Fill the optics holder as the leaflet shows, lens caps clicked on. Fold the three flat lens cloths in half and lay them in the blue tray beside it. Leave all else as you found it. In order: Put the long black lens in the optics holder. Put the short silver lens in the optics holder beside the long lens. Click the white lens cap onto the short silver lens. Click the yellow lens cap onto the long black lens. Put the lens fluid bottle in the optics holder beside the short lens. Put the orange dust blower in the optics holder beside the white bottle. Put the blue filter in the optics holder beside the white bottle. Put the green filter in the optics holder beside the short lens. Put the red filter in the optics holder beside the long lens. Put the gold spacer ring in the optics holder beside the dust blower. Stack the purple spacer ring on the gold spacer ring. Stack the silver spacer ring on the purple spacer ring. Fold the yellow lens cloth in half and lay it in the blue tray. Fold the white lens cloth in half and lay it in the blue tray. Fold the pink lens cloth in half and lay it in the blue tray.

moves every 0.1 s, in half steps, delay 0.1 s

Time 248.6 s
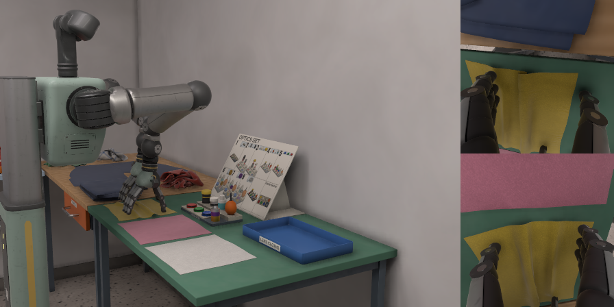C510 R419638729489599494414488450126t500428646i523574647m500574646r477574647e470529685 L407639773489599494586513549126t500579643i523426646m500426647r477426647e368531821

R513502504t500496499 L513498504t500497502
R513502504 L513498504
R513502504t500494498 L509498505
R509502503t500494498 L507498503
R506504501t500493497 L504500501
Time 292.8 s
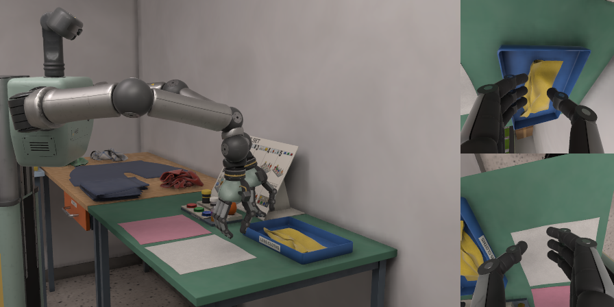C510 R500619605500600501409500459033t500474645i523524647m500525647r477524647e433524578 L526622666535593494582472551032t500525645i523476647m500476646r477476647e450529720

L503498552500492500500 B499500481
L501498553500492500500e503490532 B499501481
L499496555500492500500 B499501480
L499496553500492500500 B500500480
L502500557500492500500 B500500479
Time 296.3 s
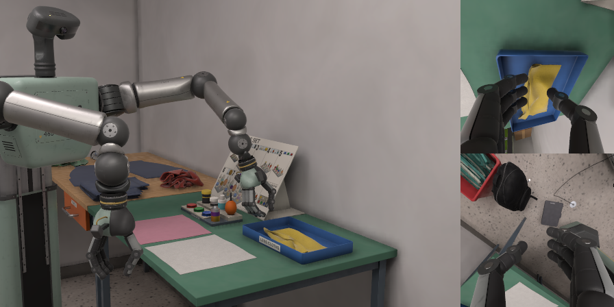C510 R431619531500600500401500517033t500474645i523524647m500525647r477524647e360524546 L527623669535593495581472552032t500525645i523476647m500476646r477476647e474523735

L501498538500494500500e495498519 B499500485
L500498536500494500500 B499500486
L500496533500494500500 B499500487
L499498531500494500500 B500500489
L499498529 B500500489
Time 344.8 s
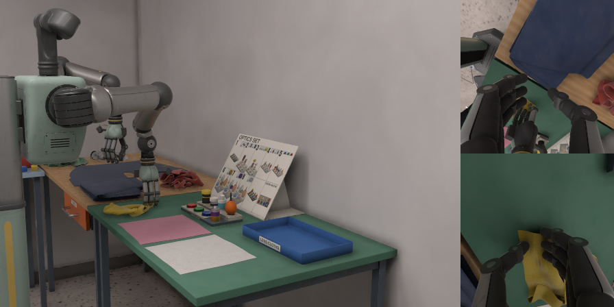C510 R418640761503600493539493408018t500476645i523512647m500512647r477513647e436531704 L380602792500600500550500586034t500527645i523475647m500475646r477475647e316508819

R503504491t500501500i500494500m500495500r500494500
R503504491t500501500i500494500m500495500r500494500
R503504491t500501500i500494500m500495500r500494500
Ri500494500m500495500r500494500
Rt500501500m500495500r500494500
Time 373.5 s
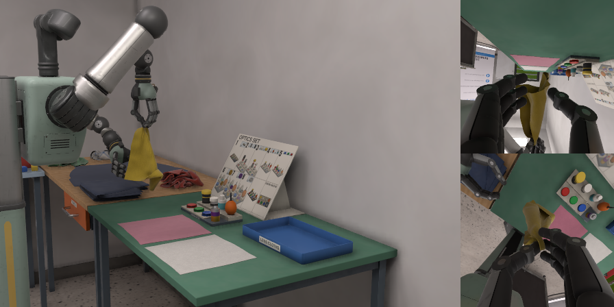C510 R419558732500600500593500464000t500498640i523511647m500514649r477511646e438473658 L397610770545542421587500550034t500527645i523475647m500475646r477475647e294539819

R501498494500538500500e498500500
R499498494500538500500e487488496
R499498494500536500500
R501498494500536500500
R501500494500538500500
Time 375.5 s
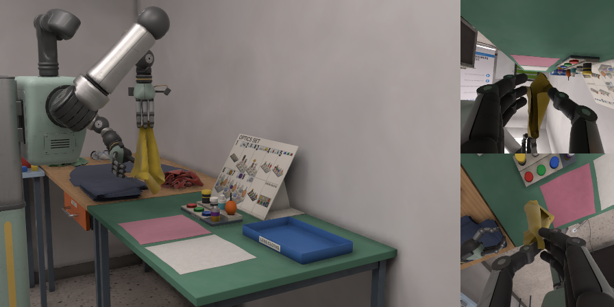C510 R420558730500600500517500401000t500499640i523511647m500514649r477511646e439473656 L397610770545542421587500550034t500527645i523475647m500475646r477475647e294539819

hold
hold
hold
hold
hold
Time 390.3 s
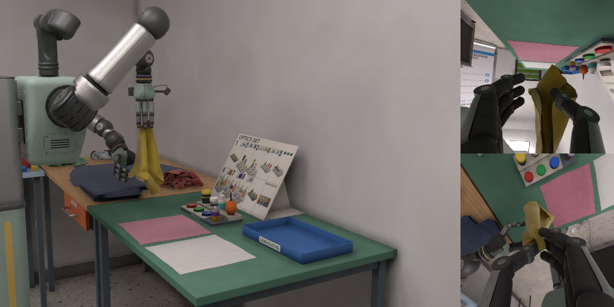C510 R420558730500600500517500402000t500498640i523511647m500514649r477511646e439473656 L406607741545542421587500549042t500530645i523472647m500471647r477471647e309541823

Lt500487500i500505502m500512497r500505502
Lt500487499i500507501m500512497r500507501
Lt500486498i500509499m500512496r500509499
Lt500487497i500510498m500511495r500509498
Li500508498m500511495r500508498
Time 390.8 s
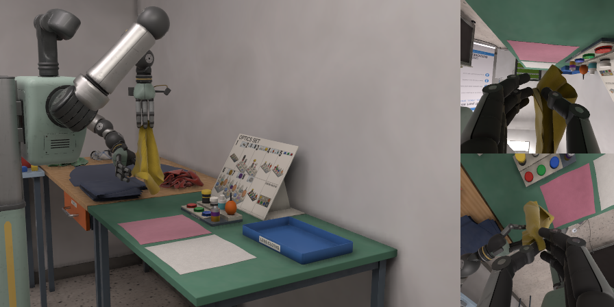C510 R420558730500600500517500402000t500498640i523511647m500514649r477511646e439473656 L406607741545542421587500549005t500512644i523482648m500489643r477482648e309541823

Li500505499m500509496r500505499
Lm500509497
hold
Lm500509496
Lm500510496
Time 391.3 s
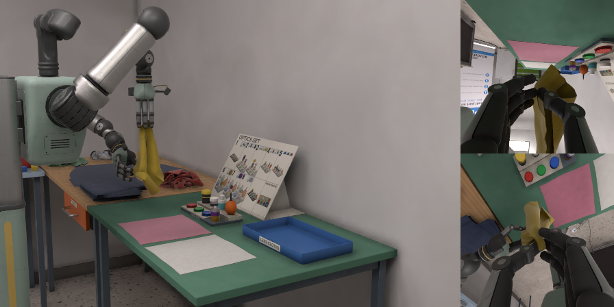C510 R420558730500600500517500402000t500498640i523511647m500514649r477511646e439473656 L406607741545542421587500549000t500509644i523489647m500493641r477489646e309541823

hold
hold
Lt500509501i500496500m500490506r500496500
Lt500514501i500493500m500485506r500493500
Lt500518500i500490500m500480505r500490500
Lt500514500i500489500m500487501r500489500
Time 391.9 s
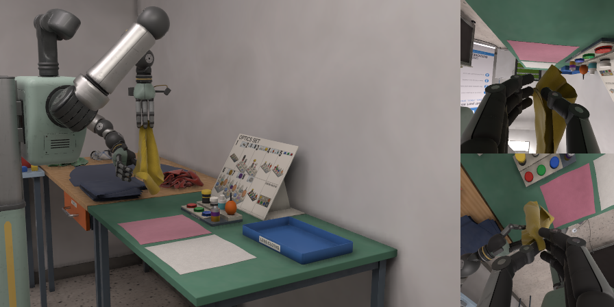C510 R420558730500600500517500402000t500498640i523511647m500514649r477511646e439473656 L406607741545542421587500549022t500520645i523483647m500480647r477483646e309541823

Lt500508500i500491500
Lt500503500m500498499r500495500
hold
hold
hold
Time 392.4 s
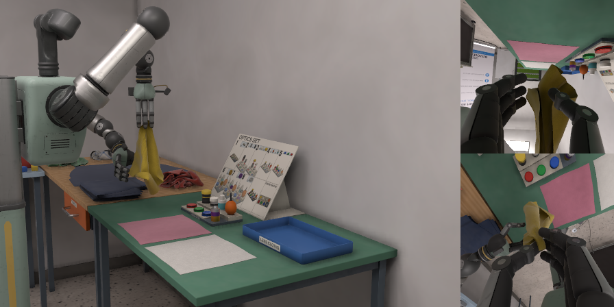C510 R420558730500600500517500402000t500498640i523511647m500514649r477511646e439473656 L406607741545542421587500549036t500528645i523474647m500474647r477474646e309541823

hold
hold
hold
L499498496
hold
L501494496
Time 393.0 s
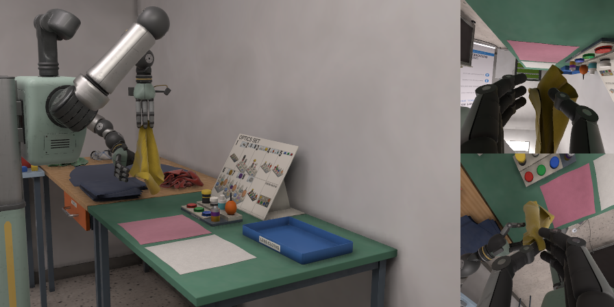C510 R420558730500600500517500402000t500498640i523511647m500514649r477511646e439473656 L406607741545542421587500549036t500528645i523474647m500474647r477474646e309541823

L501492496
L503488495
L505484495
L505480495
L505480493
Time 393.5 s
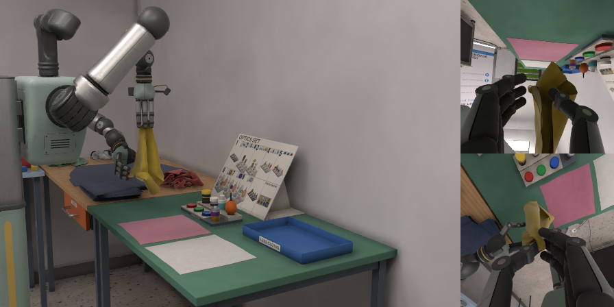C510 R420558730500600500517500402000t500498640i523511647m500514649r477511646e439473656 L407604740545542421587500549036t500528645i523474647m500474647r477474646e309540823

L505482493
L503486495
L501488496
hold
hold
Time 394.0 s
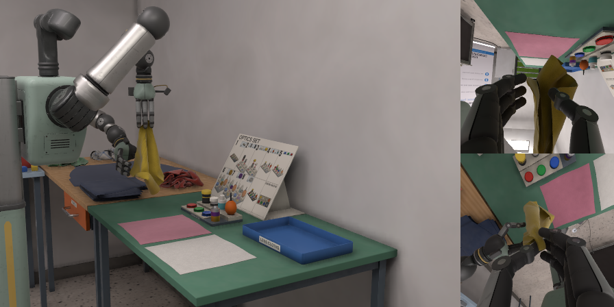C510 R420558730500600500517500402000t500498640i523511647m500514649r477511646e439473656 L408600740545542421587500549036t500528645i523474647m500474647r477474646e309539823

L500500498
hold
hold
hold
hold
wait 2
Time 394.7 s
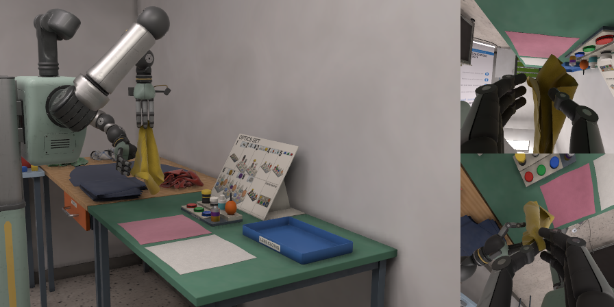C510 R420558730500600500517500402000t500498640i523511647m500514649r477511646e439473656 L408601740545542421587500549036t500528645i523474647m500474647r477474646e309539823

hold
hold
hold
hold
hold
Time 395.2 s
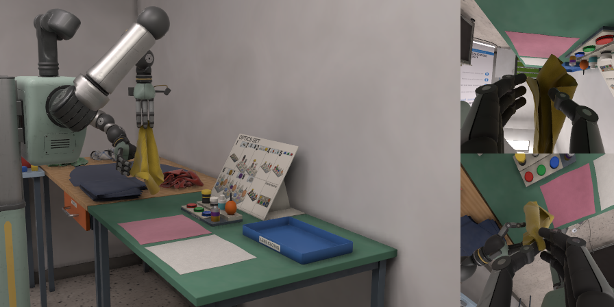C510 R420558730500600500517500402000t500498640i523511647m500514649r477511646e439473656 L408601740545542421587500549036t500528645i523474647m500474647r477474646e309539823

hold
hold
hold
hold
hold
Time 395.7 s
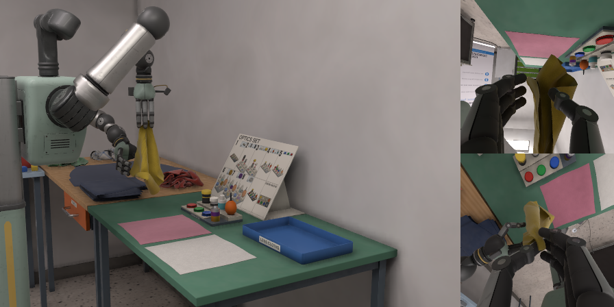C510 R420558730500600500517500402000t500498640i523511647m500514649r477511646e439473656 L408601740545542421587500549036t500528645i523474647m500474647r477474646e309539823

hold
hold
hold
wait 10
Lt500495500i500505500m500505500r500504500
Lt500488500i500505501m500509499r500505501
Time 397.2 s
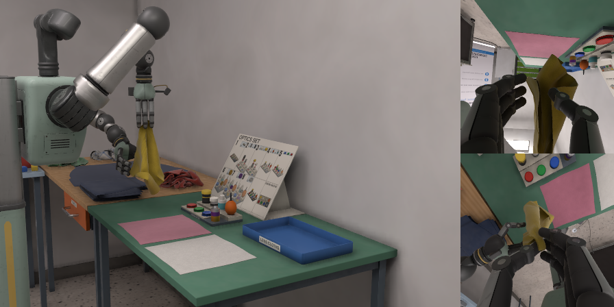C510 R420558730500600500517500402000t500498640i523511647m500514649r477511646e439473656 L408601740545542421587500549034t500527645i523475647m500475647r477475646e309539823

Lt500488500i500505502m500512497r500505502
Lt500488499i500506501m500512496r500506501
Lt500487498i500508500m500512496r500508500
Lt500488497i500509498m500511495r500509498
Lm500510496
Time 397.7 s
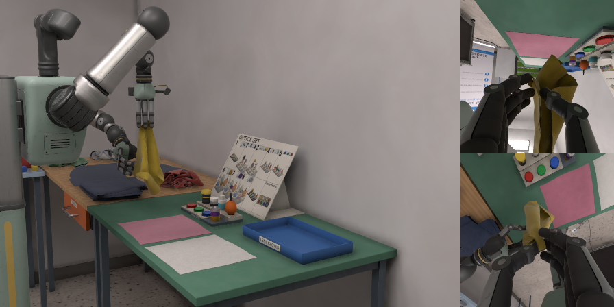C510 R420558730500600500517500402000t500498640i523511647m500514649r477511646e439473656 L408601740545542421587500549000t500510643i523485648m500491642r477485647e309539823

Lt500495499i500504499m500510496r500504499
hold
hold
Lm500510495
Lm500511495
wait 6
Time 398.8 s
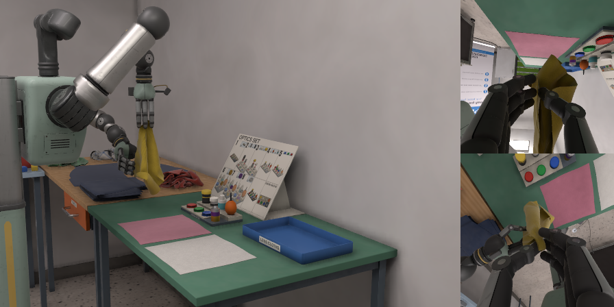C510 R420558730500600500517500402000t500498640i523511647m500514649r477511646e439473656 L408601740545542421587500549000t500510644i523489646m500492643r477489646e309539823

hold
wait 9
R503498491500506500500 L500494500504500501500
R504498487500512500500 L498490502509500505500
R505498483500514500500e500496486 L498488502511500506500
R507500483500514500500e495492483 L498488502513500506500
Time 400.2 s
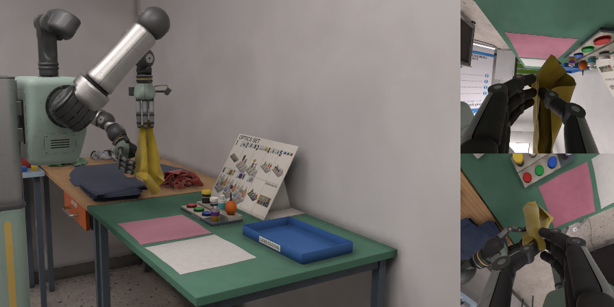C510 R421558729500600500512500401000t500498640i523511647m500514649r477511646e440473654 L408600741544546423587500549000t500510644i523489646m500492643r477489646e309538823

R509500482500516500500e495490481 L498486502514500508500e511478502
R509500480500520500500e499494482 L497484505516500509500
R511498480500522500500 L499482504518500509500
R510500478500522500500 L499482504518500509500
R510502478502522500500 L499478504518500509500
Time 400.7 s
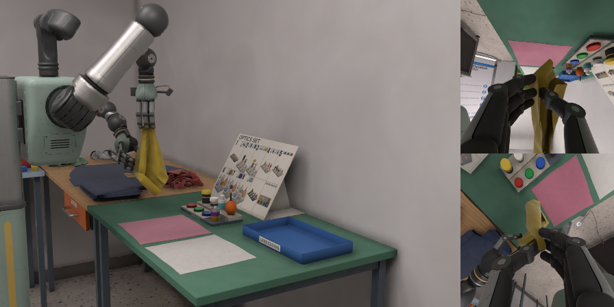C510 R424558724500600499494499400000t500498640i523511647m500514649r477511646e440472649 L407596742540560430587500549000t500510644i523489646m500492643r477489646e311532823

R510502478502524500500 L499478504518500511500
R510504476500524500500 L499476504520500511500
R512504476500526500500 L501474504520500511500
R510504476500526500500 L501472504520500513500
R510506476500528500500 L500472502522500512500
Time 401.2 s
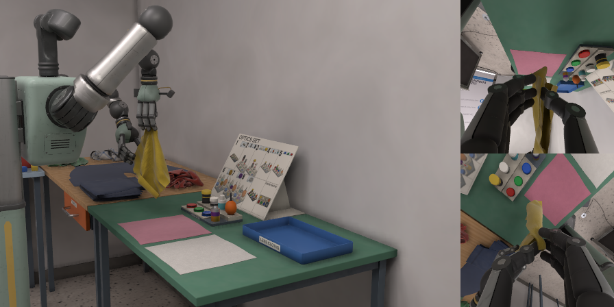C510 R427559719500600500471500404000t500498640i523511647m500514649r477511646e443474644 L407591745533574442587500550000t500510644i523489646m500492642r477489646e319523823

R510508478500526500500e507506485 L502472502522500512500
R510508478500528500500e499498482 L502470500522500512500
R508508478500528500500e493492481 L502470500520500513500
R506508479500528500500e499496482 L502470500520500513500
R506508479500526500500e507504485 L502470500520500513500
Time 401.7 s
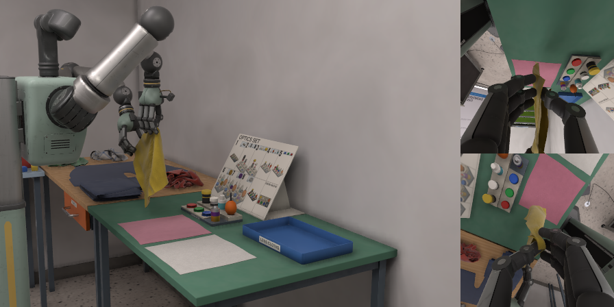C510 R430561713500600500447500415000t500498640i523511647m500514649r477511646e444474638 L408583746524588458587500549000t500510644i523489646m500492642r477489646e331510820

R507510483500524502500e510510488 L504470497520500511500
R507510485500524500500 L506470497520500511500
R506508485500524500500 L504472497520500511500e545444466
R504508485500524500500 L503472495520500511500
R504508485500522500500 L503474495518500509500
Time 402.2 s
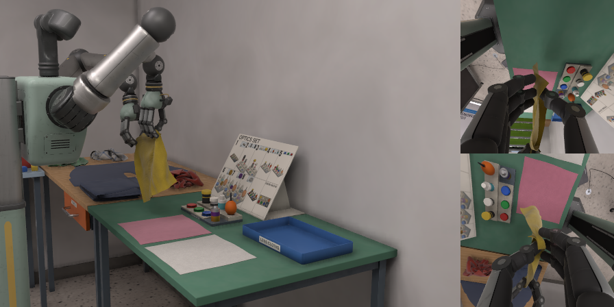C510 R432564709500600500429500430000t500498640i523511647m500514649r477511646e446476635 L409576747514596476587500550000t500510645i523489646m500492642r477489646e343495812

R504508487500520500500 L503476495516500509500
R503508491500520500500 L503476495514500510500
R503508491500518500500 L503478495514500508500
R501508492500516500500 L504480497513500506500
R501506494500514500500 L501482496511500506500e521468466
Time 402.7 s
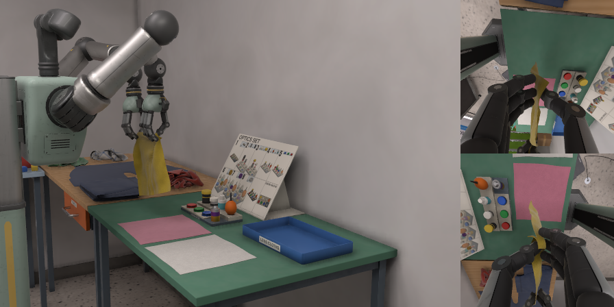C510 R434567707500600500417500444000t500498640i523511647m500514649r477511646e448478634 L410570747506599490587500550000t500510645i523489646m500492642r477489646e351486803

R499504494500512500500 L503484495511500504500e515468467
R499502496500508500500 L499492496507500503500e508480478
hold
L498498500
hold
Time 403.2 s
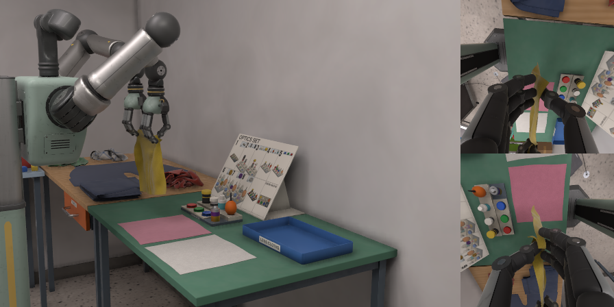C510 R434568706499600500413500450000t500498640i523511647m500514649r477511646e449479633 L410568746503600496587500550000t500510645i523489646m500492642r477489646e353482798

R498498498
hold
R497498496
L496500499
R496498499
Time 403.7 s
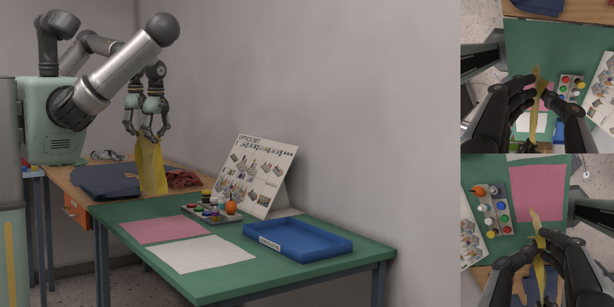C510 R434568706499600500413500450000t500498640i523511647m500514649r477512646e449479633 L410568746503600496587500550000t500510645i523489646m500492642r477489646e353482799

hold
hold
hold
hold
hold
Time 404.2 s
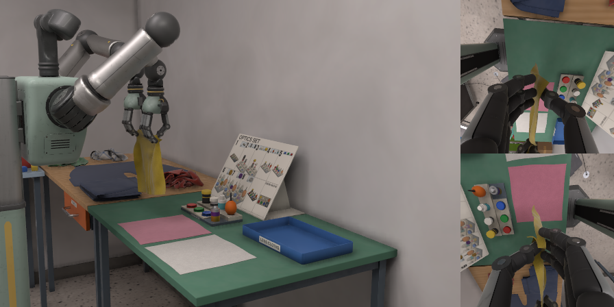C510 R434568706499600500413500450000t500498640i523511647m500514649r477511646e449479633 L410568746503600496587500550000t500510645i523489646m500492642r477489646e353482799

hold
hold
hold
hold
hold
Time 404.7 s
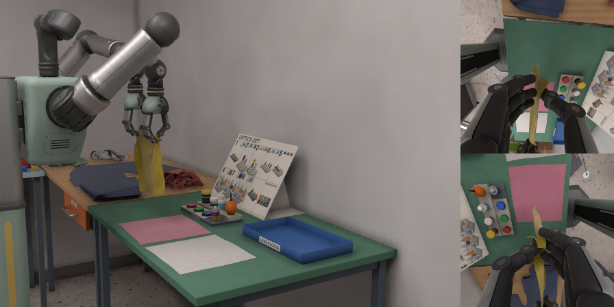C510 R434568706499600500413500450000t500498640i523511647m500514649r477511646e449479633 L410568746503600496587500550000t500510645i523489646m500492642r477489646e353482799

hold
hold
hold
B500500498
B500500488
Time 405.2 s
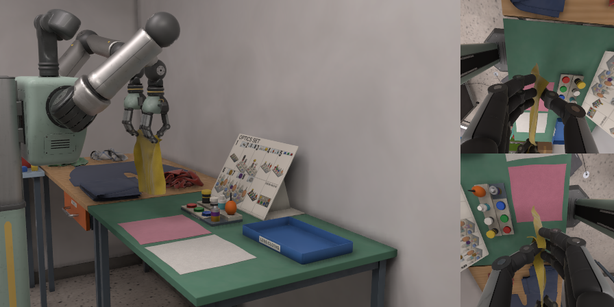C510 R434568706499600500413500450000t500498640i523511647m500514649r477511646e449479633 L410568746503600496587500549000t500510645i523489646m500492642r477489646e353482799

B501501471
B502501454
B502501442
R501500496 B502501437
B503502436
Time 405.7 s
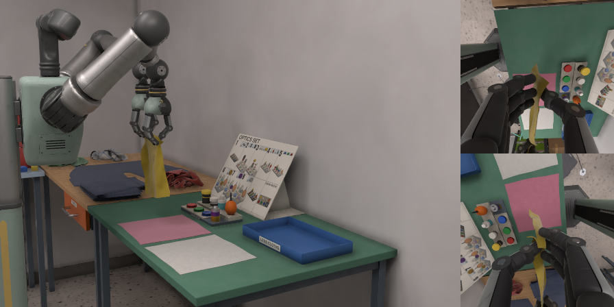C510 R438568690499600500406499466000t500498640i523511647m500514649r477511646e440479615 L422568734502600495594500533000t500510645i523489646m500492642r477489646e374482795

B502502444
B501501453
B501500471
B501500486
B501499486
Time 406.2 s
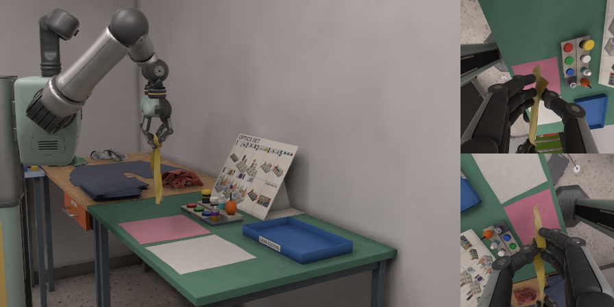C510 R439568676500600500402500480000t500498640i523511647m500514649r477512646e430479602 L429568721501600495598500519000t500510645i523489646m500492642r477489646e391482789

B502497471
B504495457
B504494451
B504494456
B503496470
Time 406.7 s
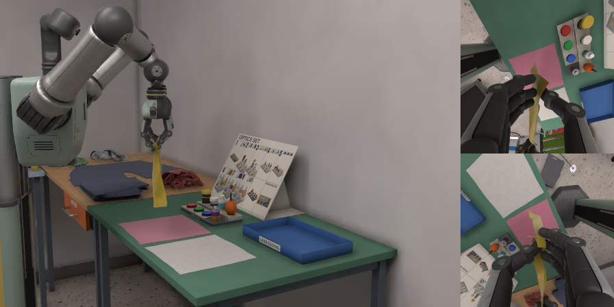C510 R440568659499600500400499495000t500498640i523511647m500514649r477512646e420479588 L437568706500600495600500505000t500510645i523489646m500492642r477489646e409482779

hold
hold
hold
hold
hold
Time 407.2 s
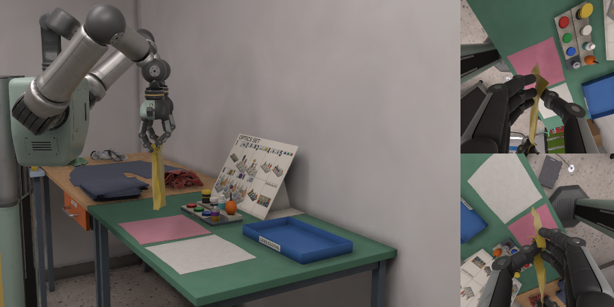C510 R439567658500600500400500496000t500498640i523511647m500514649r477512646e419479586 L437568704500600495600500503000t500510645i523489646m500492642r477489646e411482777

hold
hold
hold
hold
hold
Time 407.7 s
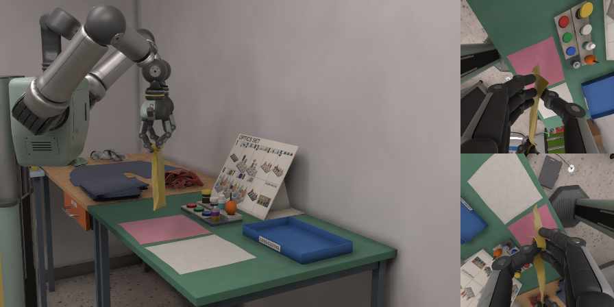C510 R440568657499600500400499497000t500498640i523511647m500514649r477512646e419479586 L438568704500600495600500503000t500510645i523489646m500492642r477489646e411482777

hold
hold
hold
hold
hold
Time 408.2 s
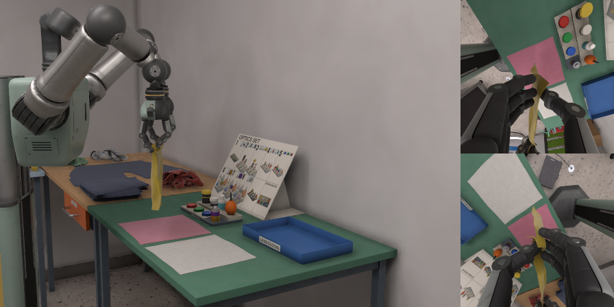C510 R440568657499600500400500497000t500498640i523511647m500514649r477512646e419479586 L438568704500600495600500503000t500510645i523489646m500492642r477489646e411482777

hold
hold
hold
hold
hold
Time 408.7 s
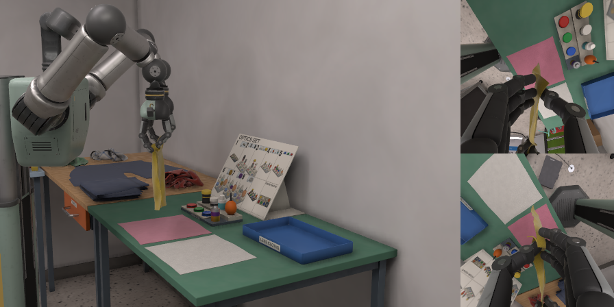C510 R440568657500600500400500497000t500498640i523511647m500514649r477512646e419479586 L438568704500600495600500503000t500510645i523489646m500492642r477489646e411482777

hold
hold
hold
hold
hold
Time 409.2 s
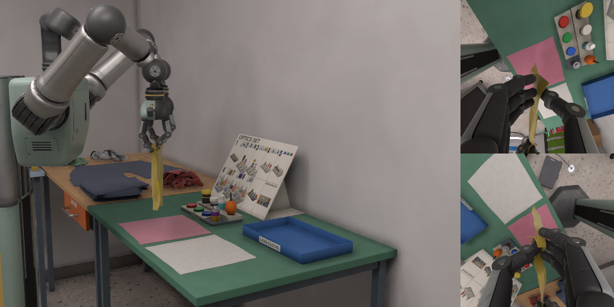C510 R440568657500600500400500497000t500498640i523511647m500514649r477512646e419479586 L438568704500600495600500503000t500510645i523489646m500492642r477489646e411482777

hold
hold
hold
hold
hold
